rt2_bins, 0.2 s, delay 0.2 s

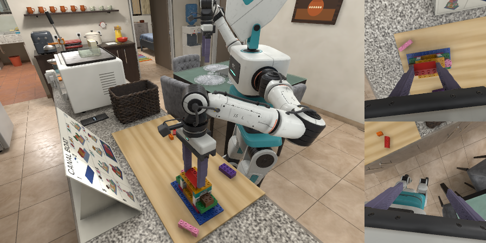R 275 -131 333, 0 0 -100, 0 -100 0, 128. L 385 552 140, 0 0 -100, 50 -87 0, 62. Base. Camera 416 982 601, 0 -85 -52, -100 2 -3

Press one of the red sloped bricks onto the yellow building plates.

0 128 128 128 128 128 128 0 128 128 126 128 128 130 150 128 128 128
